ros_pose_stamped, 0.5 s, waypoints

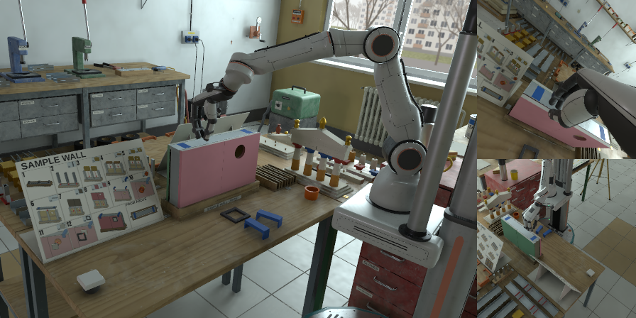R 663 288 306, 2 -1 -100, 99 -13 2, 8, tips 22 52 176, 34 81 178, 9 81 178, -14 57 94, -30 55 85. Base. Camera -248 1306 759, 55 -75 -36, -78 -62 9
pose: {position: {x: 0.6631, y: 0.2880, z: 0.3063}, orientation: {x: 0.753, y: 0.658, z: 0.004, w: 0.013}}
gripper: {position: 0.0077}
thumb: {thumb_x: 0.0218, thumb_y: 0.0519, thumb_z: 0.1762}
index: {index_x: 0.0338, index_y: 0.0809, index_z: 0.1782}
middle: {middle_x: 0.0090, middle_y: 0.0811, middle_z: 0.1778}
ring: {ring_x: -0.0141, ring_y: 0.0570, ring_z: 0.0935}
little: {little_x: -0.0301, little_y: 0.0552, little_z: 0.0846}
base: {forward: 0.0000, left: 0.0000, turn_left: 0.000}

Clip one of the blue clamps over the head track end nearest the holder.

pose: {position: {x: 0.6621, y: 0.2911, z: 0.3062}, orientation: {x: 0.753, y: 0.658, z: 0.003, w: 0.015}}
thumb: {thumb_x: 0.0217, thumb_y: 0.0517, thumb_z: 0.1763}
index: {index_x: 0.0337, index_y: 0.0802, index_z: 0.1784}
middle: {middle_x: 0.0098, middle_y: 0.0816, middle_z: 0.1777}
ring: {ring_x: -0.0142, ring_y: 0.0571, ring_z: 0.0938}
little: {little_x: -0.0297, little_y: 0.0552, little_z: 0.0846}
base: {forward: -0.0432, left: 0.1031, turn_left: -0.002}
